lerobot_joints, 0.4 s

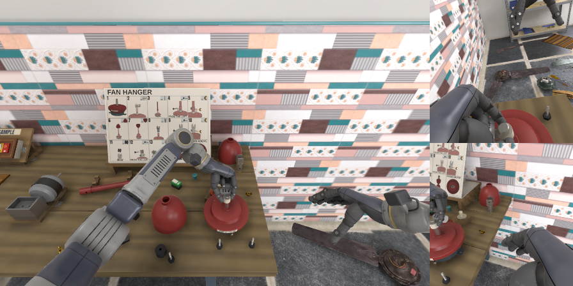R joints 99 82 -93 112 106 -47 15, 418 -283 922, 0 57 -82, 100 0 0, 96, tips 15 -12 123, 21 106 124, 4 106 125, -13 107 122, -28 104 102. L joints 5 63 -43 49 82 -88 -36, 531 -38 863, -41 -15 -90, -28 96 -4, 8, tips 15 -31 124, 15 -63 125, 6 -45 63, -10 -43 56, -22 -42 51. Torso joints 501. Base. Head 0 36. Camera 121 -2 1378, 81 0 -59, 0 -100 0
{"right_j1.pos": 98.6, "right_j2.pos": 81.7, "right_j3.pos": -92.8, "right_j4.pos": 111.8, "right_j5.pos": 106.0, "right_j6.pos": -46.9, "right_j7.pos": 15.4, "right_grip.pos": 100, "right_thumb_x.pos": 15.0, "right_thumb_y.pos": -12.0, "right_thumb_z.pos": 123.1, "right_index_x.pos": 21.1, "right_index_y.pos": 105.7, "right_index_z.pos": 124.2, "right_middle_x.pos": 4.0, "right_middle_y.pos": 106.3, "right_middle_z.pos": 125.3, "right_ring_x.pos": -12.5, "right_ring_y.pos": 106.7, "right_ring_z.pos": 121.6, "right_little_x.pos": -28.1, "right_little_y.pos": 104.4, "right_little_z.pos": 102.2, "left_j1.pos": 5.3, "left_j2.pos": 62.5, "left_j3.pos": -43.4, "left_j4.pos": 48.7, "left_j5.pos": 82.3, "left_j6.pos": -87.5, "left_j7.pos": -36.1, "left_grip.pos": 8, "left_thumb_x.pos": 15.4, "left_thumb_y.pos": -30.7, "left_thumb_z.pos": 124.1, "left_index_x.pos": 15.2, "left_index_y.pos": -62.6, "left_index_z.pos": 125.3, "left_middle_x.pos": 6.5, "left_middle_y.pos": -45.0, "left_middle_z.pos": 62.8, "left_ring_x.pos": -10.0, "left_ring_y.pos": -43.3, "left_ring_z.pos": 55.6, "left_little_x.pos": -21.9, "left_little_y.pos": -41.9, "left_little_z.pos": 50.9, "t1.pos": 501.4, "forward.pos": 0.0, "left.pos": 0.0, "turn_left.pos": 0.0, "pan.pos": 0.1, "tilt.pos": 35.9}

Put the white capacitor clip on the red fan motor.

{"right_j1.pos": 98.6, "right_j2.pos": 81.7, "right_j3.pos": -92.8, "right_j4.pos": 111.8, "right_j5.pos": 106.0, "right_j6.pos": -46.9, "right_j7.pos": 15.4, "right_grip.pos": 100, "right_thumb_x.pos": 14.9, "right_thumb_y.pos": -12.0, "right_thumb_z.pos": 123.1, "right_index_x.pos": 21.1, "right_index_y.pos": 105.6, "right_index_z.pos": 124.3, "right_middle_x.pos": 3.9, "right_middle_y.pos": 106.3, "right_middle_z.pos": 125.3, "right_ring_x.pos": -12.6, "right_ring_y.pos": 106.7, "right_ring_z.pos": 121.6, "right_little_x.pos": -28.1, "right_little_y.pos": 104.3, "right_little_z.pos": 102.2, "left_j1.pos": 5.3, "left_j2.pos": 62.3, "left_j3.pos": -43.4, "left_j4.pos": 48.6, "left_j5.pos": 82.2, "left_j6.pos": -87.4, "left_j7.pos": -36.3, "left_grip.pos": 0, "left_thumb_x.pos": 18.5, "left_thumb_y.pos": -60.8, "left_thumb_z.pos": 111.9, "left_index_x.pos": 21.2, "left_index_y.pos": -32.0, "left_index_z.pos": 111.4, "left_middle_x.pos": 6.4, "left_middle_y.pos": -45.1, "left_middle_z.pos": 62.7, "left_ring_x.pos": -10.2, "left_ring_y.pos": -43.5, "left_ring_z.pos": 55.4, "left_little_x.pos": -21.2, "left_little_y.pos": -41.1, "left_little_z.pos": 51.0, "t1.pos": 501.4, "forward.pos": 0.0, "left.pos": 0.2, "turn_left.pos": 0.0, "pan.pos": 0.1, "tilt.pos": 36.0}
